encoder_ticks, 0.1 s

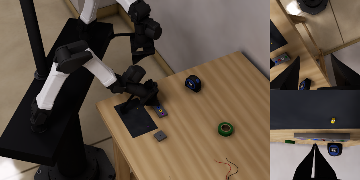R joints 33 31 119 -27 101 7, 500 -46 34, 79 29 -54, -34 94 0, 2. L joints 27 21 87 70 91 46, 354 118 141, 4 1 -100, -32 95 -1, 75. Camera 765 -1341 1497, -19 67 -72, 97 24 -3
2425,2399,3406,1742,3199,2131,2,2357,2290,3035,2846,3087,2569,75

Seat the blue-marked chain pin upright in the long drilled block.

2424,2404,3406,1742,3196,2131,0,2357,2290,3035,2846,3087,2569,75
